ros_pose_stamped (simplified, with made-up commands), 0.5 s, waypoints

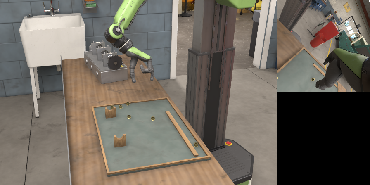R 262 -629 1026, 33 -6 -94, 23 97 1, 40, tips 15 8 125, 15 83 126, 6 43 74, -10 40 66. Base. Camera 1406 -1167 1562, -82 37 -43, 42 91 -1
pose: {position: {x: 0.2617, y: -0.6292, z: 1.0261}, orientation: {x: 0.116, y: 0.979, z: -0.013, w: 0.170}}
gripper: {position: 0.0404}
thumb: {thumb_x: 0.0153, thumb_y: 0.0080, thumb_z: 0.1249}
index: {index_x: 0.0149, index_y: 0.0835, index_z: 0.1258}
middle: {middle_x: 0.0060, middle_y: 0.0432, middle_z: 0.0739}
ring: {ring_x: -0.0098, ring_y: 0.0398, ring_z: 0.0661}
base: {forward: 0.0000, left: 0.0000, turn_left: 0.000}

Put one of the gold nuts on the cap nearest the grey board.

pose: {position: {x: 0.2711, y: -0.6319, z: 1.0106}, orientation: {x: 0.271, y: 0.958, z: -0.028, w: 0.088}}
gripper: {position: 0.0164}
thumb: {thumb_x: 0.0152, thumb_y: 0.0259, thumb_z: 0.1244}
index: {index_x: 0.0149, index_y: 0.0681, index_z: 0.1258}
middle: {middle_x: 0.0061, middle_y: 0.0433, middle_z: 0.0740}
ring: {ring_x: -0.0098, ring_y: 0.0399, ring_z: 0.0662}
base: {forward: 0.0007, left: 0.0000, turn_left: 0.000}
